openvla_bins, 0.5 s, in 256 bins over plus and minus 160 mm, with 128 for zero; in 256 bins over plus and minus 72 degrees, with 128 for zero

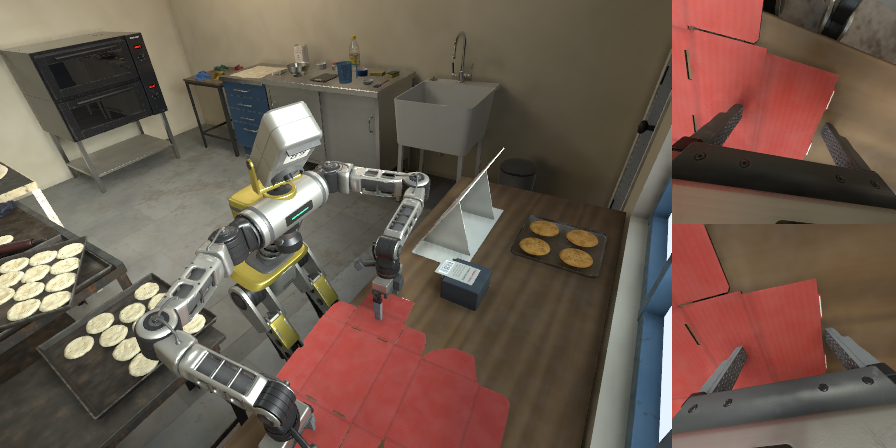R -89 491 798, 11 79 60, -51 57 -65, 110. L 155 239 1119, 6 84 55, 52 -50 70, 110. Base. Camera 865, -9 -81 -57

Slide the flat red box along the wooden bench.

146 104 156 128 131 131 255 153 113 143 128 131 130 255 128 128 128
